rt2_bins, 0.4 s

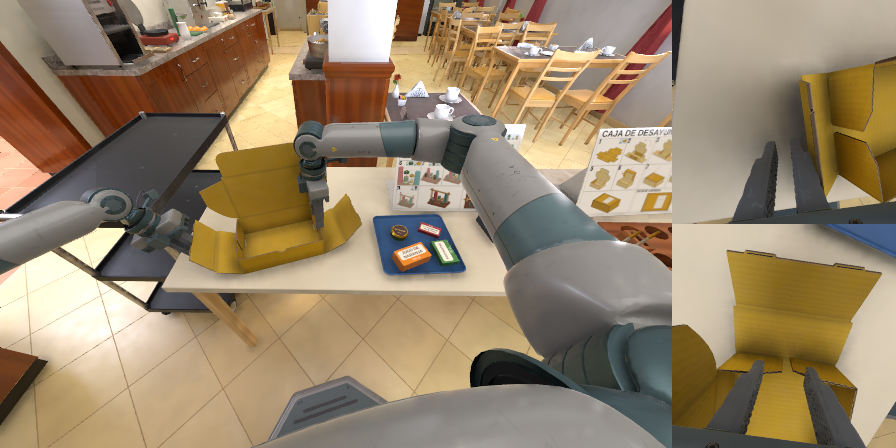R 623 -96 85, 1 0 -100, -100 -3 -1, 48. L 609 250 36, 1 -42 -91, 2 -91 42, 16. Base. Head -15 48. Camera 131 -20 606, 64 -18 -74, -27 -96 0

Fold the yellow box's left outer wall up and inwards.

0 128 128 128 128 128 128 156 130 103 149 71 128 128 195 128 128 128 128 128
